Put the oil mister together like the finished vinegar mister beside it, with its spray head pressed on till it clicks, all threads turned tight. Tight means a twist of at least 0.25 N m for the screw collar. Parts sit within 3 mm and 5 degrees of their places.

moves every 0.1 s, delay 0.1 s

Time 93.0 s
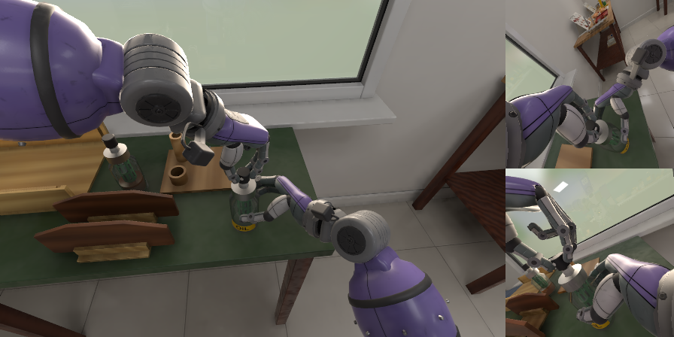C547 R496601320411545503504500600052t515512624i522579625m504580625r488577621e565604228 L496578320495600504418498443016t515470624i523440625m506439625r490459562e409513279

L498498501497499496500r500500497
L499498501498500497500t502481494i499510497
L499499501498500498500t502478493i498511496m500512495r500499497
L500499500t502476492i498512496
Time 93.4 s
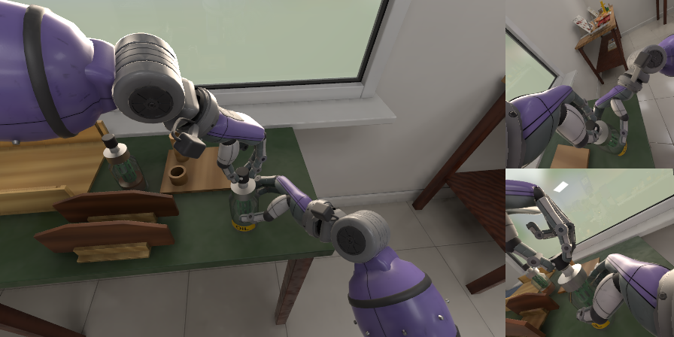C547 R496601320411545503504500600053t515512624i522579625m504580625r488577621e565604228 L495577320500600499418499442016t515470624i524440625m506439625r490459559e408515278

Lt502475491i498513495m500513494
Li498513495m499514494r500499499
hold
hold
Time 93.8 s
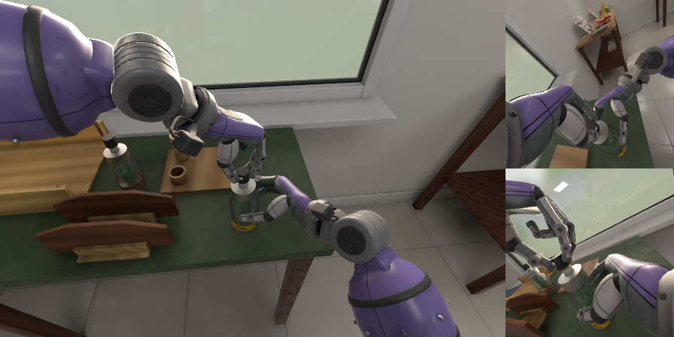C547 R496601320411545503504500600053t515512624i522579625m504580625r488577621e565604228 L495577320501600498418499442015t515470624i525441625m507439626r490458556e408515278

Rt500522497i499488499m500493499r500497500 Lt501487496i498507498m500507497
Rt500499500i500499500m500499500r500499500 L500500500t501500500i501500500m501500500
Ri500501500m500501500r500501500 L500501500t500501500i500499500m501499500r500501500
Rt500499500i500502500m500502500r500502500 Lt500501500i500498500m500498500
Rt499499500i500502500m500503500r500503500 Lt500501500i500498500m500498500
